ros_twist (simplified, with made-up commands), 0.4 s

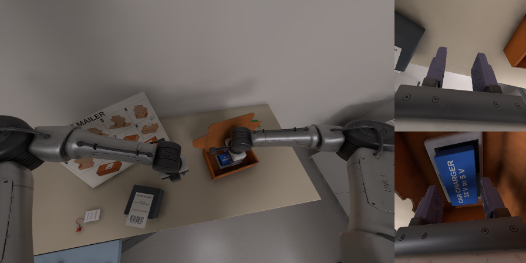R 416 -205 67, 0 0 -100, 99 16 0, 58. L 358 53 148, 0 0 -100, 15 -99 0, 40. Base. Head -9 60. Camera 226 -10 679, 49 -8 -87, -16 -99 0

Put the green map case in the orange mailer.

right_twist: {linear: {x: 0.010, y: -0.136, z: 0.074}, angular: {x: 0.00, y: -0.01, z: -0.09}}
right_gripper: {position: 0.058}
left_twist: {linear: {x: 0.000, y: 0.000, z: 0.000}, angular: {x: 0.00, y: 0.00, z: 0.00}}
left_gripper: {position: 0.040}
cmd_vel: {linear: {x: 0.000, y: 0.000}, angular: {z: 0.000}}
head: {pan: 0.00, tilt: 0.00}
